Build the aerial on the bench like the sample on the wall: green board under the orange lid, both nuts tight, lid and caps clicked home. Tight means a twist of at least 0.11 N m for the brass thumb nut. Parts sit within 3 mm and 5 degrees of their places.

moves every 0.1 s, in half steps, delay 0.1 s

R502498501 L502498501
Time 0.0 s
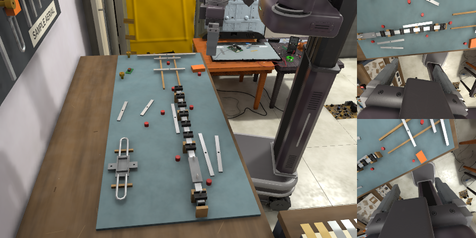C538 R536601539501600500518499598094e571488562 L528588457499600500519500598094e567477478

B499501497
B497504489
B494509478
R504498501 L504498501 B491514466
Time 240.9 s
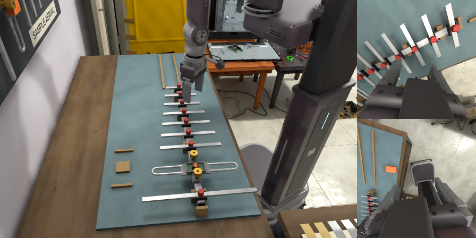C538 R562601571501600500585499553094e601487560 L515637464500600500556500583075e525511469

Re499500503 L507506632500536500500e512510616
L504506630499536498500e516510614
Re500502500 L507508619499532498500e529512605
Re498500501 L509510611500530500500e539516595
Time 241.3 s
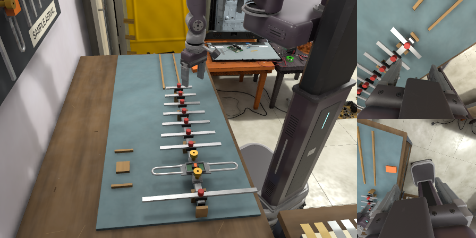C538 R562601571501600500585499553094e601487560 L517639492500600500575500566075e524513492

L516512614498532501500e541516594
Re500502500 L522516622498534501500e546524598
Re498500501 L523520628498534501500e551526595
L526520629501534502500
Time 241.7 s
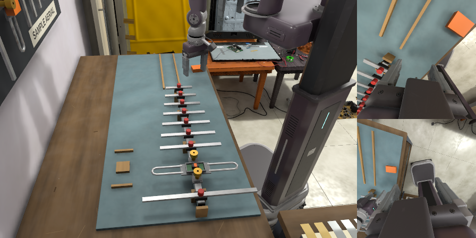C538 R562601571501600500585499553094e601487560 L521643517501600499588499548075e529517513

L529524627503534501500
L530524620503532501500
L524524596503520501500
L519522565
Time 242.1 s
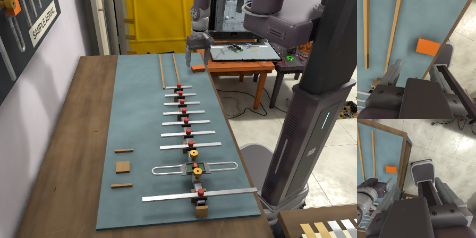C538 R562601571501600500585499553094e601487560 L526647542500600498597501526075e538523531

L510516531
hold
hold
L503500501502500499500
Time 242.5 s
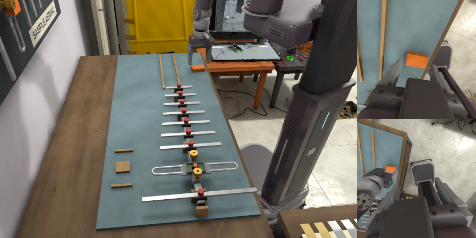C538 R562601571501600500585499553094e601487560 L528651551499600499597501522075e540527537

hold
hold
L500512504
L500526504
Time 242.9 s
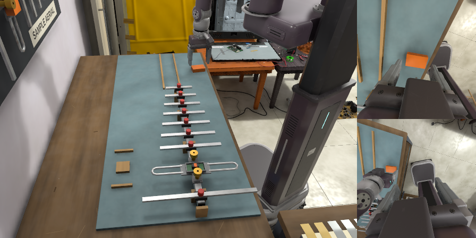C538 R562601571501600500585499553094e601487560 L528651551500600500597500523075e539527537

L502534504
L502530504
L501518502
L502506499500498500460
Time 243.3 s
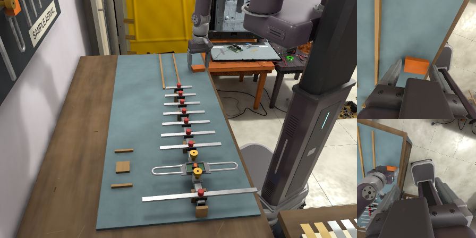C538 R562601571501600500585499553094e601487560 L528658552500600499597500522075e538533539

L504500498500498500460
L504500498500500500460
L502500499500500500490
L502500499500500500490
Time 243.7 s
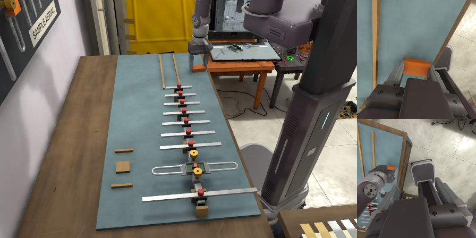C538 R562601571501600500585499553094e601487560 L528659552500600500597500523060e538534539

L502500499501500502490
L502496499
L502478495500500500500
L499458485
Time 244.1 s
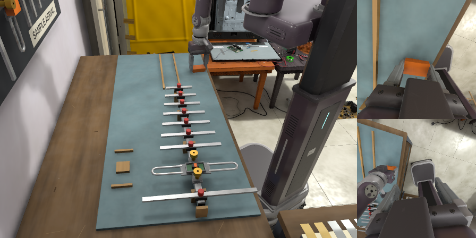C538 R562601571501600500585499553094e601487560 L528658552500600500597500523060e538534539

L493450456
L486454423500502500500
L481462392e477462424
Re498498501 L477468376499502498500e473466410
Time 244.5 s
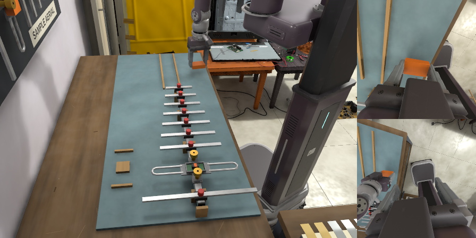C538 R562601571501600500585499553094e601487560 L526650544500600501597500523060e536525532

L476468370499504498500
L476468370
L477468372498504501500
Re502500499 L479470375e484474398
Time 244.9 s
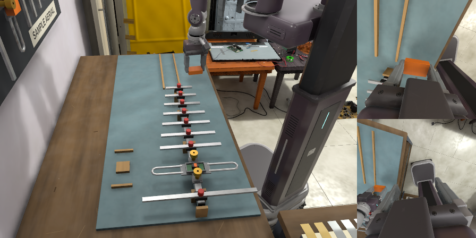C538 R562601571501600500585499553094e600487560 L520643518500600500598500520060e530517513

Re502502499 L482472378500504500500e504478393
L490476379e522482397
Re499498498 L495482376499502498500e520488397
Re502500499 L494486370499502498500e516492394
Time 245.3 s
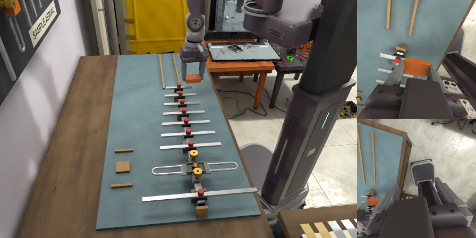C538 R562601571501600500585499553094e601487560 L517639492500600500598500518060e524512492

Re502504499 L494490365500504500500e515496392
L494490362e528496399
L494490362500502500500
L494490362498504501500
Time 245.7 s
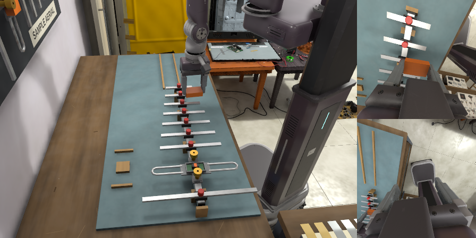C538 R562601571501600500585499553094e601487560 L516637464501600500599499516060e525511468

L499492362498504501500
L500492360
L498494360497502499500
L499494362497504499500
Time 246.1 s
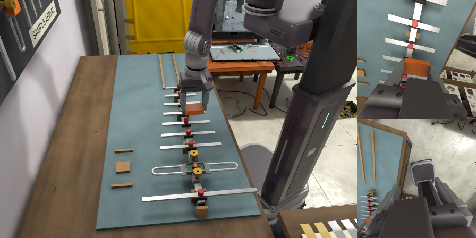C538 R562601571501600500585499553094e600487561 L515636436500600501599500514060e532513452

L499494362
L501494361498504501500
L500496364
L500496373
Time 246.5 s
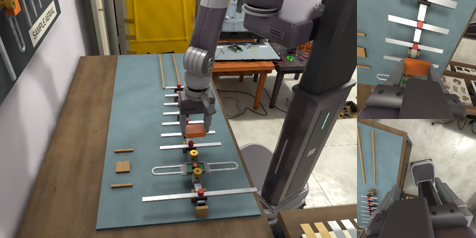C538 R562601571501600500585499553094e600487561 L514635408500600501599500512060e536520439

L501502400
L502510431
L500510466
hold
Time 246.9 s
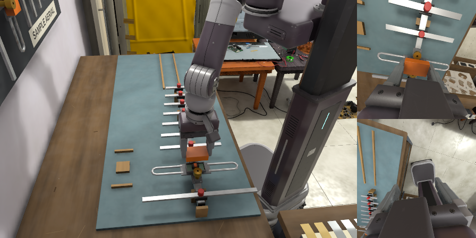C538 R562601570501600500585499553094e601487561 L514635387500600501599500511060e539531430

L500498500498502501500
hold
hold
hold
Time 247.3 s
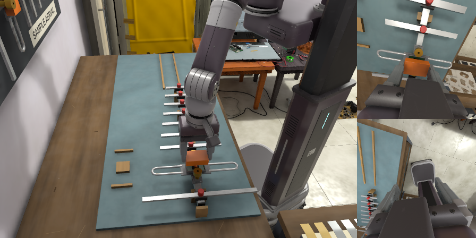C538 R562601571501600500585499553094e600487561 L514636385500600500599500510060e539532430

L501502502
L501506502500502500500
L501514502
L501520502
L502522504
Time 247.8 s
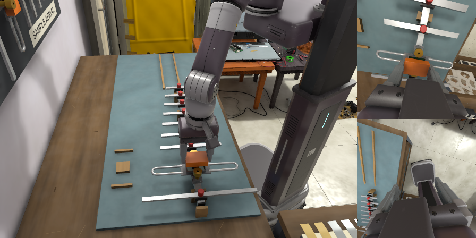C538 R562601570501600500585499553094e600487561 L514638385500600500600500509060e539534429

L501520502
L501518502
L501516502
L502516504
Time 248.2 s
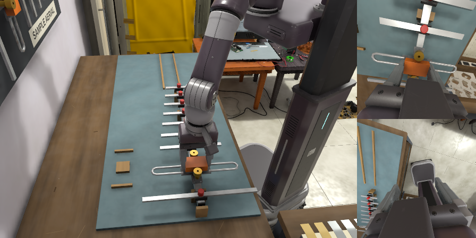C538 R562601570501600500585499553094e600487561 L514642385500600500600500509060e538538429

L502520504
L499524503
L500522500
hold
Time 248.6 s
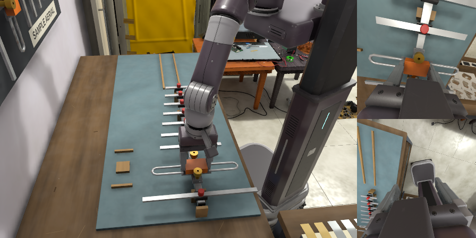C538 R562601571501600500585499553094e600487560 L514645385500600500600500509060e538540429

L501520502500502500500
hold
hold
L501508502502500499510
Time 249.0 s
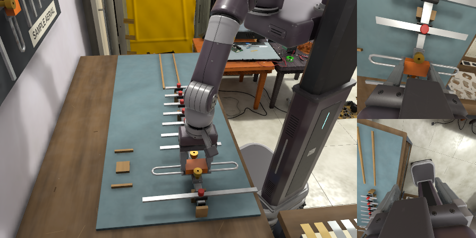C538 R562601571501600500585500553094e600487560 L514645385500600499600500509060e538540429

L501498502
L500494500
L503486501
L506470506
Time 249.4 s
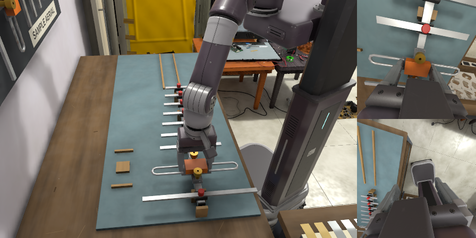C538 R562601570501600500585499553094e600487560 L513645385501600500600499509070e538540429

L506448511500500500480
L513430525
L524422544
L534414564
